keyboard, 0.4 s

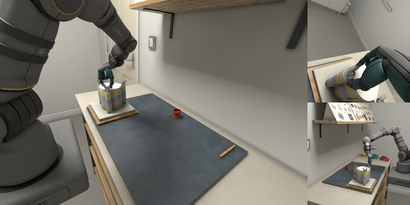R -205 220 602, -1 100 0, -91 -1 42, 21, tips 13 16 104, 13 62 105, 5 37 53. Base. Camera 409, 2 45 90, 100 -5 0

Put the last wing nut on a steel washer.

> f1 z7 thumb -1 -15 2 index -2 15 2
